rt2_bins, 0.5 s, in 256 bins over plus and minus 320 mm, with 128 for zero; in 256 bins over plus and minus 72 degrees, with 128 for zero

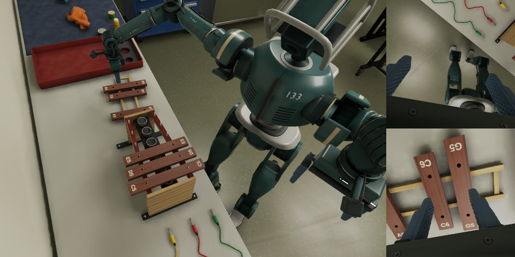R 224 -690 114, -1 1 -100, -49 -87 0, 52. L 401 249 523, 0 0 -100, 0 -100 0, 110. Base. Camera 776 146 1029, -50 -32 -80, -65 76 10

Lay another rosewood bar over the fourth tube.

0 124 120 113 128 127 127 134 128 128 128 128 128 128 0 128 128 128
